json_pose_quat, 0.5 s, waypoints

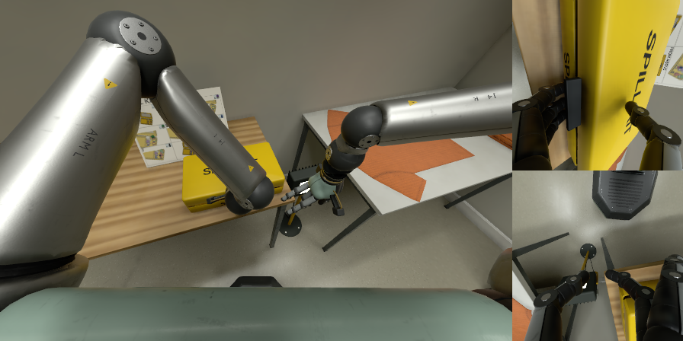R 393 -196 135, 1 0 -100, -16 99 0, 23, tips 0 -21 145, 23 98 133, 0 20 146, -23 102 129. L 474 75 93, 61 17 -77, 75 20 63, 85, tips 0 52 145, 23 -53 147, 0 -51 146, -23 -54 147. Base. Head 0 52. Camera 130 -2 643, 61 0 -79, 0 -100 0
{"right": {"position": [0.393, -0.196, 0.135], "rotation": [0.005, -0.081, 0.997, 0.002], "gripper": 0.023, "thumb": [0.000, -0.021, 0.145], "index": [0.023, 0.098, 0.133], "middle": [0.000, 0.020, 0.146], "ring": [-0.023, 0.102, 0.129]}, "left": {"position": [0.474, 0.075, 0.093], "rotation": [0.204, 0.575, 0.746, 0.268], "gripper": 0.085, "thumb": [0.000, 0.052, 0.145], "index": [0.023, -0.053, 0.147], "middle": [0.000, -0.051, 0.146], "ring": [-0.023, -0.054, 0.147]}, "base": [0.000, 0.000, 0.000], "head": [0.002, 0.906]}

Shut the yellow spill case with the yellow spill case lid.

{"right": {"index": [0.023, 0.103, 0.129], "middle": [0.000, 0.019, 0.146], "ring": [-0.023, 0.103, 0.129]}, "left": {"position": [0.473, 0.075, 0.068], "rotation": [0.213, 0.572, 0.743, 0.275], "gripper": 0.086, "thumb": [0.000, 0.053, 0.145], "index": [0.023, -0.052, 0.147], "ring": [-0.023, -0.051, 0.147]}}
